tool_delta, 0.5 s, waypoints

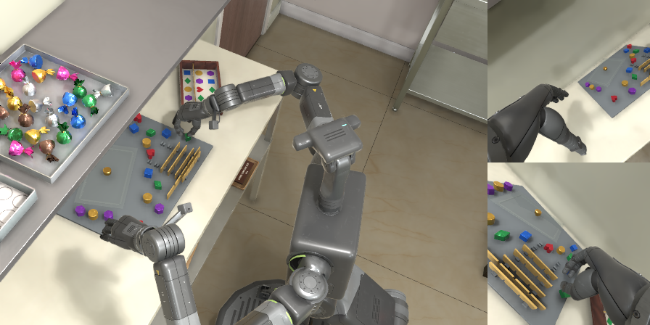R -4 1403 1239, -8 100 3, -98 -8 17, 13, tips 15 33 124, 23 61 125, 7 61 126, -10 40 66, -22 39 59. L -110 1228 716, -1 98 18, 83 11 -54, 96, tips 15 12 123, 21 -106 124, 4 -106 125, -13 -107 122, -28 -104 102. Base. Camera 1495, 11 77 62, 99 -13 0

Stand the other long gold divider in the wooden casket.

R654486520500499526501t500499500i500500500m500500500r500500501l500500500 L499500500500500500500 B500500500
